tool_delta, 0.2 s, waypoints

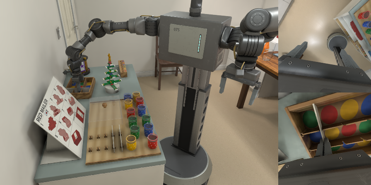R -451 756 1299, 0 100 0, -6 0 100, 2. L 383 443 694, 0 100 0, -69 0 73, 110. Base. Camera 801, -1 52 85, 100 1 0

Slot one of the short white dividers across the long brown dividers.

R500500506500500500498 L500500500
